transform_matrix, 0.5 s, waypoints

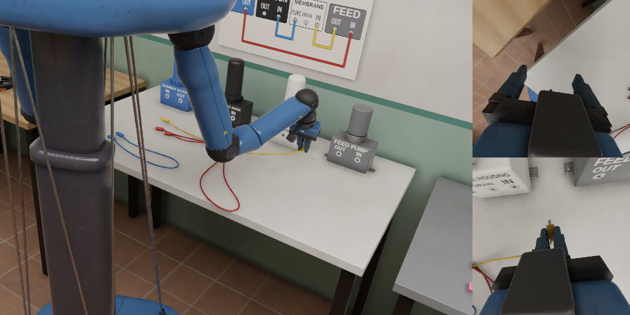R 453 -571 881, 40 -13 -91, -33 -95 -1, 14. L 536 320 886, 13 -7 -99, 29 -95 11, 94. Base. Camera -1014 -411 1593, 88 4 -48, 10 -99 10
right matrix: 0.857 -0.327 0.398 0.453 -0.299 -0.945 -0.131 -0.571 0.419 -0.007 -0.908 0.881; gripper: 0.014
left matrix: 0.949 0.287 0.132 0.536 0.297 -0.952 -0.069 0.320 0.106 0.105 -0.989 0.886; gripper: 0.094
base: 0.000 0.000 0.000

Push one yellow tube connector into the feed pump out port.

right matrix: 0.829 -0.409 0.382 0.452 -0.374 -0.913 -0.166 -0.672 0.416 -0.005 -0.909 0.859; gripper: 0.000
left matrix: 0.949 0.287 0.132 0.536 0.297 -0.952 -0.069 0.320 0.106 0.104 -0.989 0.886
